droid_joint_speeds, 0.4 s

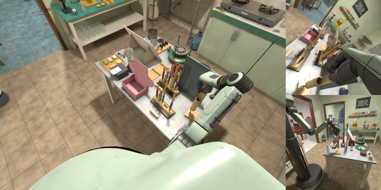R joints 86 34 86 35 -95 -63, 249 -627 323, 2 -18 -98, 96 -26 7, 3, tips 19 44 148, 31 65 150, 8 67 149, -13 52 68. Torso joints 765. Base. Head -39 55. Camera 86 -46 974, 45 -36 -82, -63 -78 0

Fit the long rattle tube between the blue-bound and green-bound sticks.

[-0.26, -0.17, 0.38, -0.49, 0.21, 0.79, 1.00, 0.000, 0.000, 0.000, 0.000, 0.000, 0.000, 0.000, 0.000, 0.000, 0.000, 0.000, 0.000, 0.000, 0.000, 0.000, 0.000, 0.00, 0.00]
